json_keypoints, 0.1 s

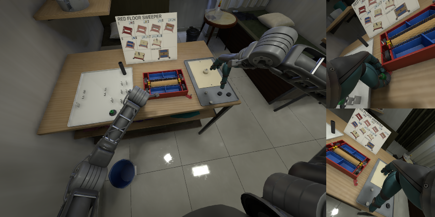R 449 -410 1077, -1 0 -100, 96 -29 -1, 96, tips 15 -12 123, 21 106 124, 4 106 125, -13 107 122. L 609 -64 870, 1 -1 -100, -100 2 -1, 23, tips 15 -27 125, 25 -65 125, 7 -66 126, -10 -42 57. Base. Head -25 61. Camera 219 -27 1446, 43 -20 -88, -42 -91 0
{"right": {"points": [450.3, -409.6, 1196.8, 393.8, -393.0, 1077.2, 504.7, -427.0, 1076.4], "thumb": [14.9, -12.0, 123.1], "index": [21.1, 105.6, 124.2], "middle": [3.9, 106.3, 125.3], "ring": [-12.5, 106.7, 121.6]}, "left": {"points": [608.4, -62.8, 989.9, 587.6, -63.2, 869.7, 630.8, -64.0, 870.0], "thumb": [15.0, -27.2, 124.7], "index": [24.6, -65.1, 125.3], "middle": [6.5, -65.5, 125.6], "ring": [-9.9, -42.2, 56.7]}, "base": [0.0, 0.0, 0.000], "head": [-0.434, 1.071]}

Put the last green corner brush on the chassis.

{"right": {"points": [450.5, -409.4, 1196.9, 394.1, -392.8, 1077.3, 505.0, -426.8, 1076.5]}, "left": {"points": [608.4, -62.7, 989.9, 584.9, -63.1, 869.7, 633.5, -64.0, 870.0], "thumb": [15.0, -24.5, 124.9], "index": [23.6, -68.5, 125.6], "middle": [6.5, -68.8, 125.9], "ring": [-9.9, -40.2, 64.7]}, "base": [0.0, 0.1, 0.000], "head": [-0.432, 1.071]}
